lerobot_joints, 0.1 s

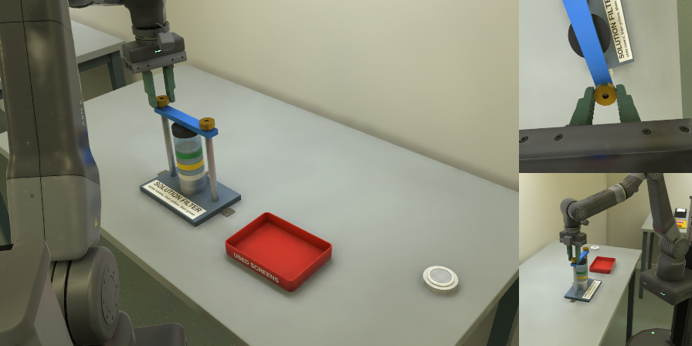R joints 6 33 73 0 74 -31, 577 -120 201, 0 0 -100, -41 91 0, 28. Torso joints 457. Camera -444 -193 668, 83 -10 -55, -14 -99 -4
{"j1.pos": 6.0, "j2.pos": 33.3, "j3.pos": 72.9, "j4.pos": 0.1, "j5.pos": 74.0, "j6.pos": -30.5, "grip.pos": 26, "t1.pos": 456.9}

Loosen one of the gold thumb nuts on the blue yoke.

{"j1.pos": 5.9, "j2.pos": 33.2, "j3.pos": 73.0, "j4.pos": 0.0, "j5.pos": 74.1, "j6.pos": -60.9, "grip.pos": 0, "t1.pos": 457.0}
